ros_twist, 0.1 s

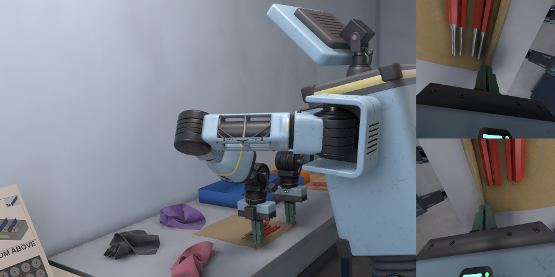R 318 -102 26, -3 0 -100, 100 1 -3, 2. L 319 111 26, -3 -1 -100, -100 1 3, 2. Base. Camera -379 1241 534, 61 -78 -14, -79 -61 -5

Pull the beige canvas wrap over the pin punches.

right_twist: {linear: {x: 0.033, y: -0.003, z: 0.031}, angular: {x: -0.03, y: 0.12, z: -0.05}}
right_gripper: {position: 0.003}
left_twist: {linear: {x: 0.028, y: 0.001, z: 0.035}, angular: {x: 0.00, y: 0.12, z: 0.04}}
left_gripper: {position: 0.002}
cmd_vel: {linear: {x: 0.000, y: 0.000}, angular: {z: 0.00}}
